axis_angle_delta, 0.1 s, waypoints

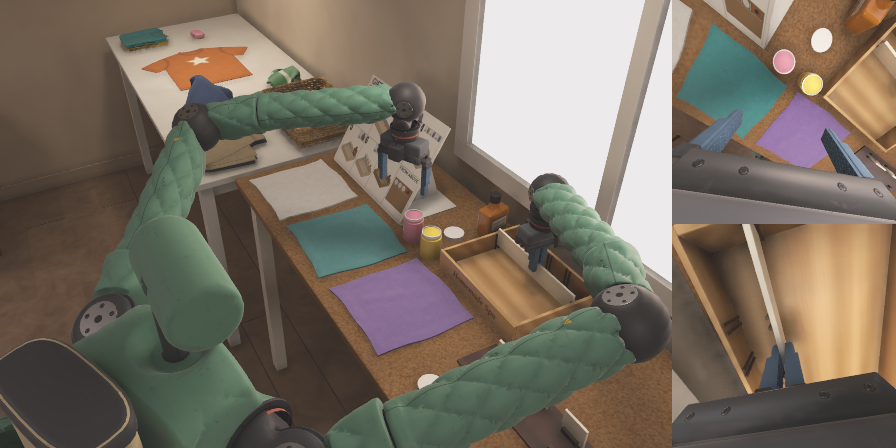R 901 -236 59, 0 1 -100, -90 45 0, 5. L 797 82 230, 0 0 -100, 0 -100 0, 110. Base. Camera -282 -662 1057, 60 54 -59, 65 -76 -4

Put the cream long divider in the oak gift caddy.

right position: 0.0 0.0 -0.9; rotation: -0.28 -0.09 0.96 1.0; gripper: 0.0
left position: 0.0 -0.1 0.0; rotation: -0.57 -0.70 -0.42 0.1
